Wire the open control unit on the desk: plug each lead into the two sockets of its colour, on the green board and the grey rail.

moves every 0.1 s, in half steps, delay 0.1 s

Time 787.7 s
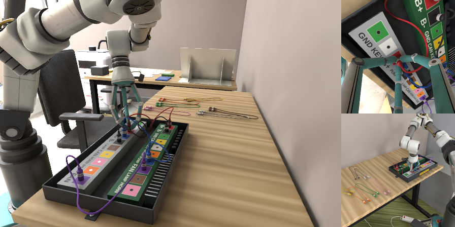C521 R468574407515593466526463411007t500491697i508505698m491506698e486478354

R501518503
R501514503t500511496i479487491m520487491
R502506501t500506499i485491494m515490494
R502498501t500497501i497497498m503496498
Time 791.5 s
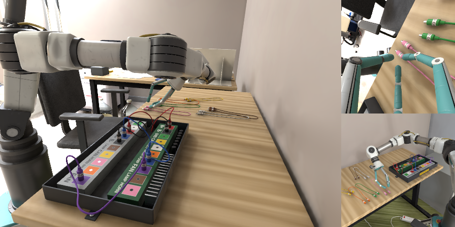C521 R479577481432571520568571480022t500483700i515509700m485509699e500514384

R483528511
R491520507
R496514505
R499512502t500503500i498498500m502499500
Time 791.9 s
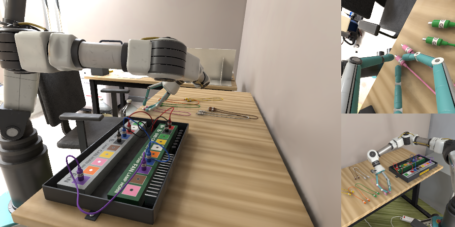C521 R475582483432570520567571480022t500483700i515509700m485509699e500516385

R499512502t500505500i496497500m504498500
R501512503t500505500i496498500
R501510503t500503500i496499500m503499501
Rt500502499i496500499m503500499
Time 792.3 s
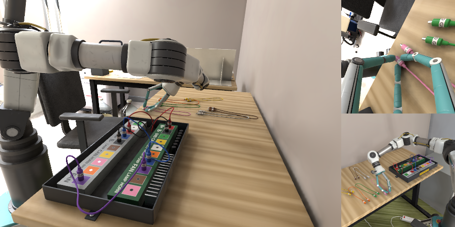C521 R475584483432570520567571480013t500487700i512505699m488505699e500517385

R499502502t500504498i493498498m506499498
R499494502
R501488503t500504499i493498498m507498498
R502480501i493498498
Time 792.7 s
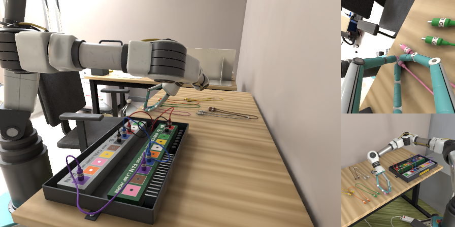C521 R475584483432570520567571480009t500490698i511504699m488505699e500517385

R501470496i492498498m508497498
R501456485t500501500
R500444468501500504500
R501440448502498507500i492498497m507498498
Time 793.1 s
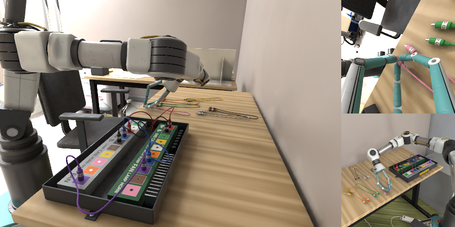C521 R475578482432570520567571480008t500491698i510504699m489504699e500514384

R501450424502498511500e489482422
R501462407504496514500i492499497m508498497e484488407
R501478394503496516500e476500398
R502492386503496516500m508499498e470510396
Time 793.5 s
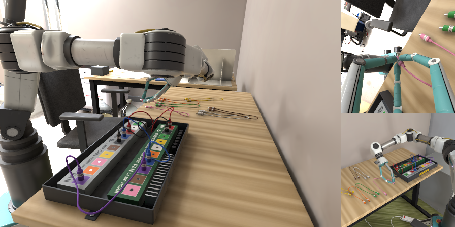C521 R474568469428566521564575482008t500491698i510504699m488504699e499511371

R500502384503496516500m507499498e465512399
R499508387503496516500e463514405
R498512402503496516500m508498498e465512418
R499514419502496513500
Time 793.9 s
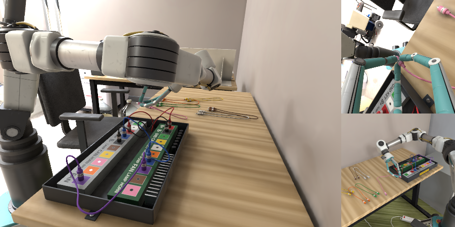C521 R474566448422558521556581485008t500491698i510504699m488505699e493513354

R501514443501498509500
R501514466501498504500i491499497
R501520485
R501526496m508499497
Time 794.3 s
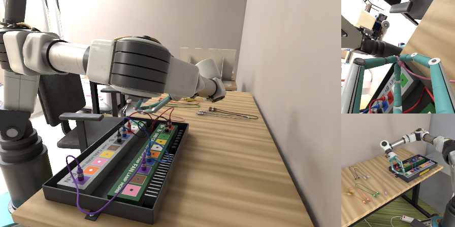C521 R473568436418553521551585487008t500491698i510504699m488505699e489515346

R502528501
R501528503i494499498m506499498
R501524504t500500501i498500500m502500500
R501522504t500499500i501500500m499500500
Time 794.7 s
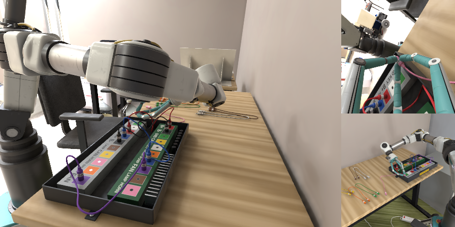C521 R473572435418553520551585488009t500492698i510505699m488505699e489517346

R501518503i501501500
R501516503
Rm500501500
R499508502
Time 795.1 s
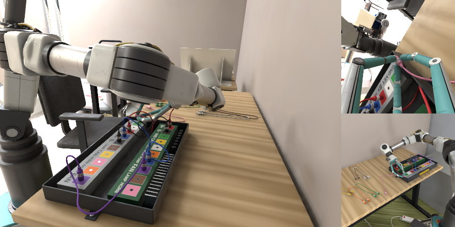C521 R473575435418553520551585488012t500489699i511505699m487505699e489518346

hold
Rt500499500i496499500m505499500
hold
Ri496498500
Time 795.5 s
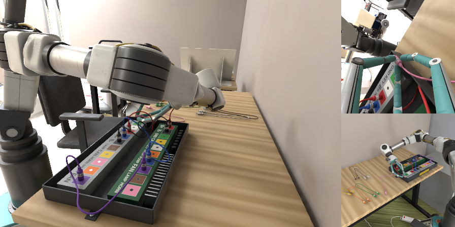C521 R474575435418553520551585488013t500487699i511505699m488506699e489518346

Rt500504499i497499498
Rt500507498i494497497m506499497
hold
Rt500505499m505498498
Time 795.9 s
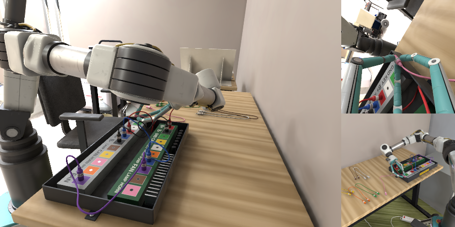C521 R473575435418553520551585488011t500486699i510505699m489505700e489518346

hold
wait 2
R501496503t500510497i489494496m511494496
R503482503t500516494i481489492m518490492
R509458503499500496500t500517493i479488490m520488490
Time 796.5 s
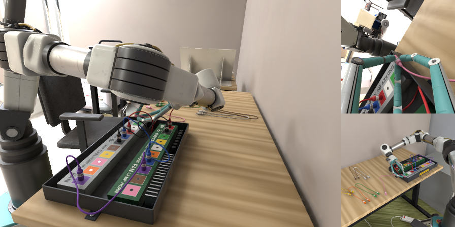C521 R473575435417553520551585488010t500487699i509505699m490505699e489518346

R519432507498502487500i479487490m521488490e491460482
R535406510498504474500e493442485
R550386515498504463500t500514495e493432489
R564372518497504453500e493422495
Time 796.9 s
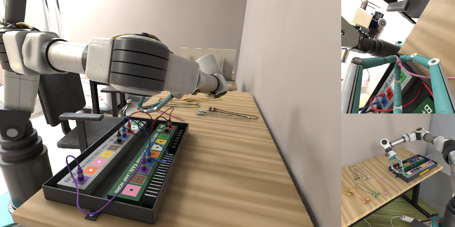C521 R477564436422559521557581487008t500490698i509505699m490504699e489512345

R573364521498506446500
R579362523498506440500
R583368523498506440500
R589378518497506442500e492420518
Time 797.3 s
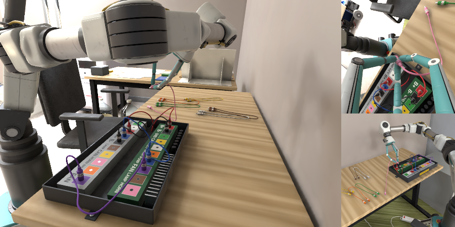C521 R491541439446581522580558483008t500490698i509505699m490504699e489498347

R596392510498508444500e486422510
R606408499498508444500
R616424490499506447500
R624436486499506449500
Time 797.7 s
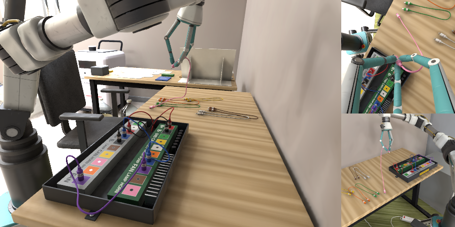C521 R510522441479595523594526479008t500490698i509504699m490504699e488484352

R627440483499506449500
R627442483499506449500
R626444480499506449500
R612452471499506453500e483480481
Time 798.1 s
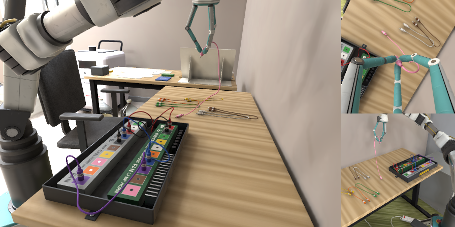C521 R535510437510597523597496476008t500490698i509504699m490504699e486478354

R592460460499504460500e478490465
R558474438500504470500e470502441
R525486417499502478500e466520422
R496498397
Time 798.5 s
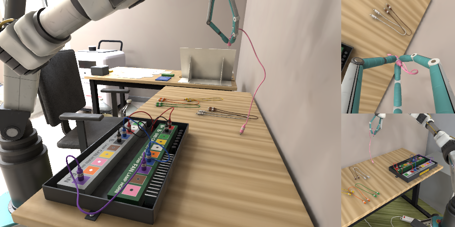C521 R554501430535591522592472473008t500490698i509504699m490504699e483475350

R476504386
R467508381
R463510381500500500500
R463510381
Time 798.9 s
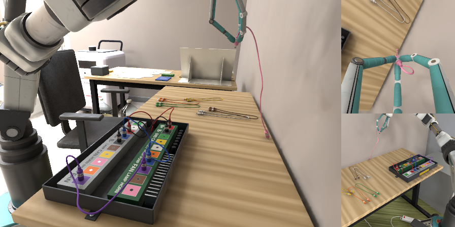C521 R551501409540589522590467473008t500490698i509504699m490504699e476482335

R466510380
R466508380
R466510380
R463508381
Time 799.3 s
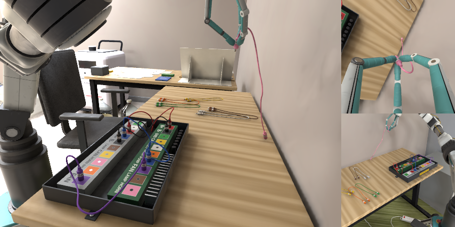C521 R545502387540589522590466472008t500490698i509504699m490504699e467491321

R464510379
R466510380i478487489m521489490
R466508380
R466508380
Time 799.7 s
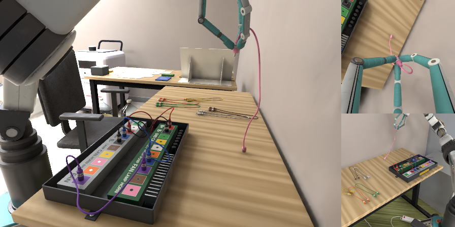C521 R538503364540589522590467473008t500490698i509504699m490504699e458501312

R466508384
R470510409497502501500
R477510439
R482510460
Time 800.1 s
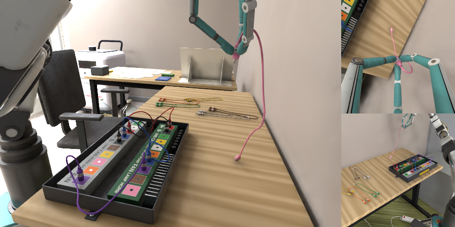C521 R531505343540589522590467472008t500490698i508504699m490504699e451509307

R484510467497502501500
R482512466497502503500
R465528467494506506500
R445548470488510509500
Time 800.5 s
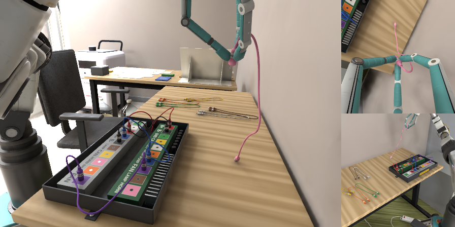C521 R528507335539590521590467472008t500490698i508504699m490504699e448511305

R422572486483514513500t500513495m522489490e386500456
R407588506480518516500e363480454
R396602519476522519500e345454459
R390610525476524519500e340430472
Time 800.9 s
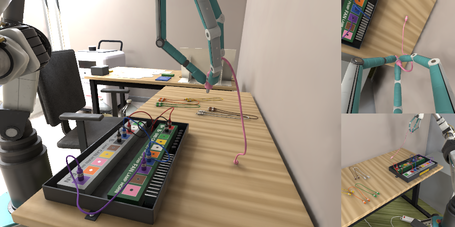C521 R516517331535593510590470467008t500489698i508504699m490504699e433511299

R397608528478522516500e348418487
R404608526481520512500e370436497
R414608523483516505500e386470500
R425610520487512495500e393500503
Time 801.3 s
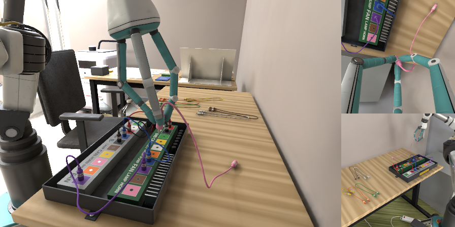C521 R496537333526596491587473459008t500489698i508504699m490504699e409498296

R442606516491508488500e399522503
R457600513494506487500e411540501
R475588510497502490500
R488574509498500493500
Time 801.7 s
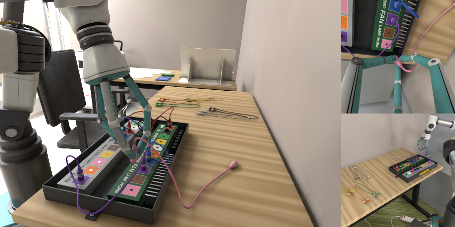C521 R484556335530594482582465455008t500489698i508504699m490504699e394500296

R496554505
R499536502
hold
R501508503
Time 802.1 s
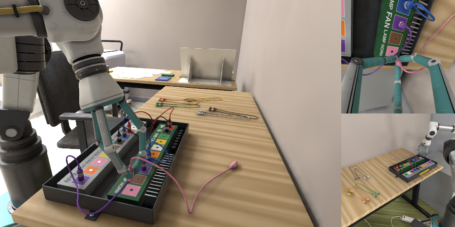C521 R483567336533592482581462456008t500489698i508504699m490504699e390502296

hold
hold
hold
hold
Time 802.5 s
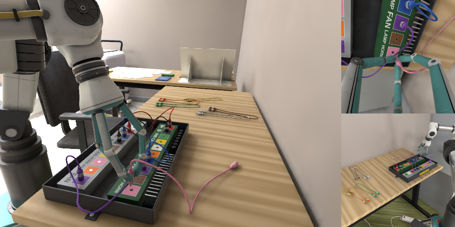C521 R483568336533593482581462456008t500489698i508504699m490504699e390502296

hold
R502500505
hold
hold
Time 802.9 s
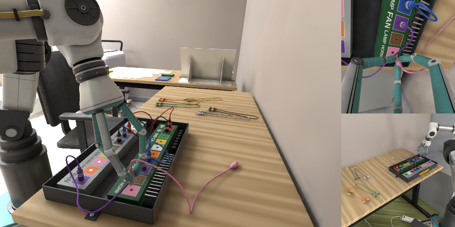C521 R483567336533593482581462456008t500489698i508504699m490504699e390502296

R501500503
hold
Rt500513496m521488490
hold
R503502503
R506506500504498495500
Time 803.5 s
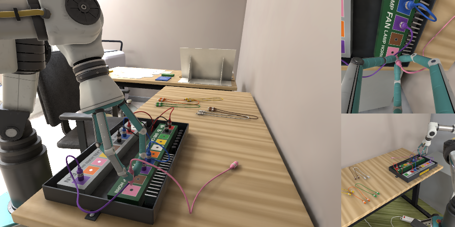C521 R483567336533593482581462456008t500488698i508504698m490504699e390502296

R511510500506498494500
R508516501e458520504
R503516503e470518502
R496514505t500516494i479489490m522490490e469510504
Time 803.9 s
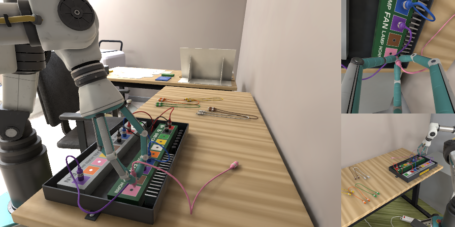C521 R484569336536592485580461455008t500488698i508504698m490504699e387504297

R492506504500500500500e466506505
R490502505
R494504504
R497508503
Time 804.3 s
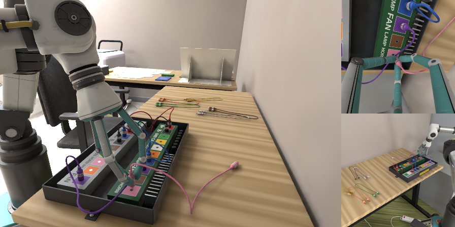C521 R483570336536592485581461455008t500489698i508504698m490504699e386505297

R499512502
R502512501
R504508501
R505506504
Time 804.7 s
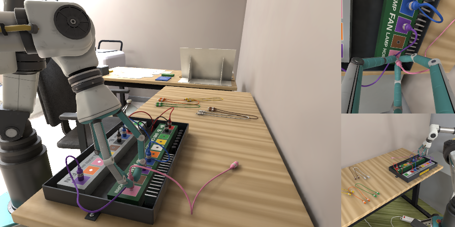C521 R483571336536592485580461455008t500489698i508505698m490505699e385505297

R504506508
R499506508
R495506507
R496506501
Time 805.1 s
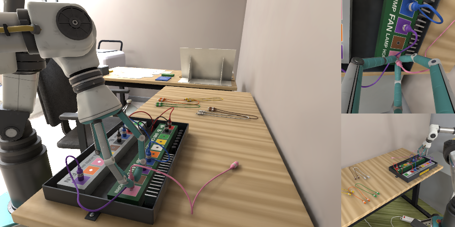C521 R483572336536592485580461455008t500490698i508505698m490505698e386505297

R499506497
R503506497
R504508499
R503510503
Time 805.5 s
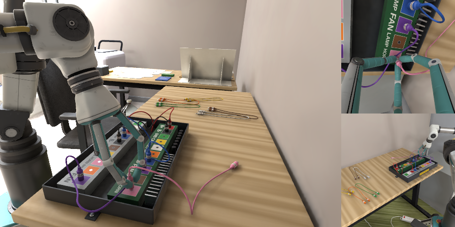C521 R482572336536592485580461455008t500490698i508505698m490505699e385505297

R502510505
hold
hold
R499508502
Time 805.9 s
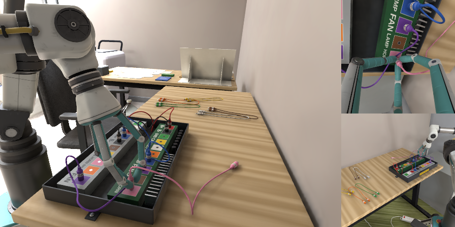C521 R482572336536592485580461455008t500490697i508505698m490505699e385504297

R499510502
hold
R504512501
hold
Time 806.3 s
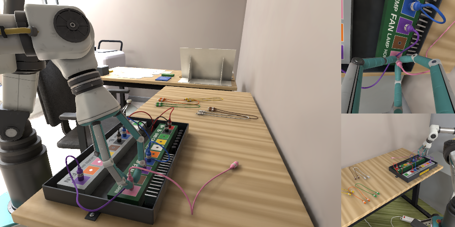C521 R482572336536592485580461455008t500491697i508506698m490506699e385504297

R503512503i480487491m521488491
R503506503t500508498i486491494m515491494
R501502503t500499500i498498498m504498498
R502500501t500492502i507502501m496503501
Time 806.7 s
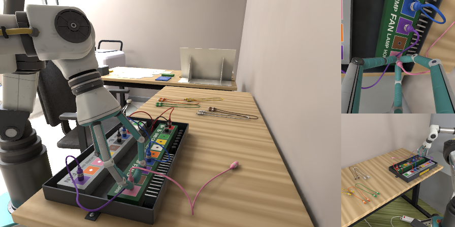C521 R482573336536592485580461455008t500490698i508506698m490506699e385504297

R502498501501500503500t500492502i508503501m495503501
R504494501505500510500t500492502i507503502m494503501e496504499
R506488500509500522500t500498501i503502501m497501501
R511480498515500537500m499500500
